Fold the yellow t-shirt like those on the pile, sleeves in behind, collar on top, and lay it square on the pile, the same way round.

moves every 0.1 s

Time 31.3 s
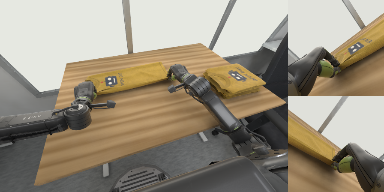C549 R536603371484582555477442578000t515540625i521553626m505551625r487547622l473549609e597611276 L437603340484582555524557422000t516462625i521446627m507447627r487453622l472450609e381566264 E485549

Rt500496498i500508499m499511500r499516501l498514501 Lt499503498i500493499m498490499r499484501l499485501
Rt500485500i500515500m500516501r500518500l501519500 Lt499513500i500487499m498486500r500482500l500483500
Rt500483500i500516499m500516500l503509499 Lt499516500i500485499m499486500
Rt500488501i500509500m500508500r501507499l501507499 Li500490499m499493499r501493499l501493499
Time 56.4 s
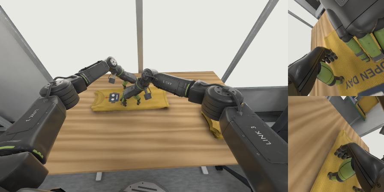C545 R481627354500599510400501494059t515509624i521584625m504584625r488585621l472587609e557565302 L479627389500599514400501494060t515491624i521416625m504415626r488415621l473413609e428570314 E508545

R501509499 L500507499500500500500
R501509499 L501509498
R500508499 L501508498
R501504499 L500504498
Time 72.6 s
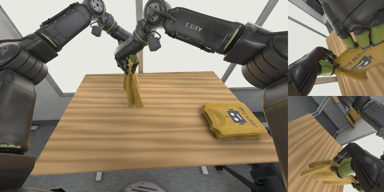C545 R483565345499598519400500495003t514529624i521548625m503548626r487548622l472549609e567530297 L481564379499597522400500495000t517450622i521431624m503438626r487439622l472436609e418540311 E508545

B501497500
B502489499
B503477498
B505465497
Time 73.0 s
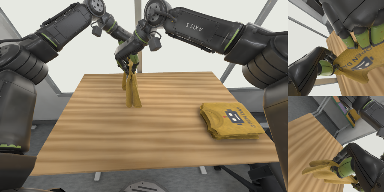C545 R483565345500598519400501495003t514529624i521548625m503548626r487548622l472549609e570530297 L482565379500598522400501495000t517450622i521431624m503438626r487439622l472436609e421540311 E508545

R507498498 B507455496
B508448495
L501499499 B509442495
B510438495
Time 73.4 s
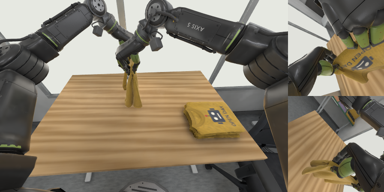C545 R483565345499598519400500495003t514529624i521548625m503548626r487548622l472549609e568530297 L482564379499597522400500495000t517450622i521431624m503438626r487439622l472436609e419540311 E508545

B510436494
B510436494
B510439494
B509443495
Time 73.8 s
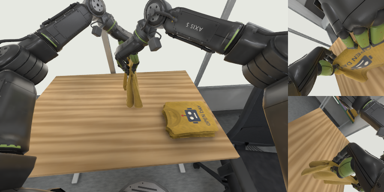C545 R483565345499598519400500495003t514529624i521548625m503548626r487548622l472549609e567530297 L481564379499597522400500495000t517450622i521431624m503438626r487439622l472436609e417540311 E508545

B508450495
B506458496
B505468497
B503478498
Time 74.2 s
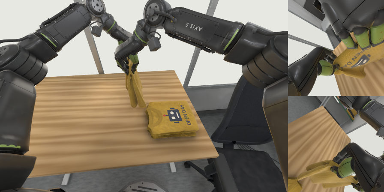C545 R482565344499598519400500495003t514529624i521548625m503548626r487548622l472549609e566530297 L480564379499597522400500495000t517450622i521431624m503438626r487439622l472436609e416540311 E508545

B502489499
hold
hold
hold
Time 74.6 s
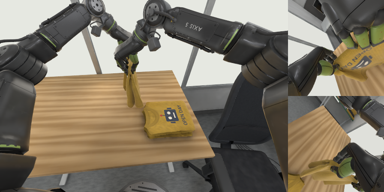C545 R482565344499598519400500495003t514529624i521548625m503548626r487548622l472549609e567530297 L480564379499597522400500495000t517450622i521431624m503438626r487439622l472436609e418540311 E508545

hold
hold
hold
hold
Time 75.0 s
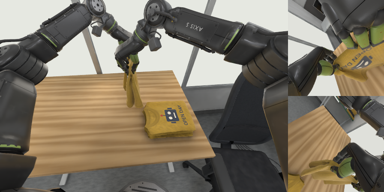C545 R483565345499598519400500495003t514529624i521548625m503548626r487548622l472549609e567530297 L481564379499597522400500495000t517450622i521431624m503438626r487439622l472436609e418540311 E508545

hold
hold
hold
hold
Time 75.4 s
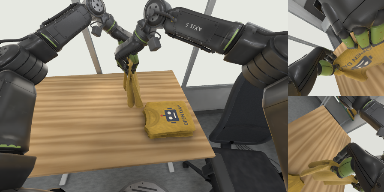C545 R483565345499598519400500495003t514529624i521548625m503548626r487548622l472549609e568530297 L481564379499597522400500495000t517450622i521431624m503438626r487439622l472436609e418540311 E508545

hold
hold
hold
hold
